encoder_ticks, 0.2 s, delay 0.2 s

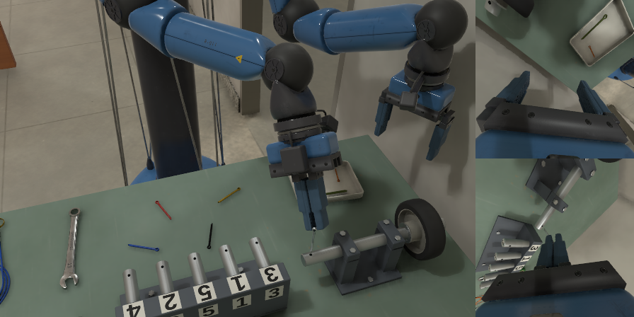R joints -43 43 51 -25 -61 83, 657 207 142, 64 9 -76, 40 80 44, 6. L joints 29 18 98 1 -114 98, 479 434 117, 3 0 -100, -80 -60 -2, 94. Torso joints 708. Camera 1066 30 661, -73 11 -68, 16 99 -1
1561,2534,2625,1765,1355,2992,6,2381,2250,3158,2063,754,3169,94,708

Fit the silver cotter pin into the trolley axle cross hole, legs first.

1560,2535,2614,1763,1363,2998,0,2381,2250,3158,2063,754,3169,94,708
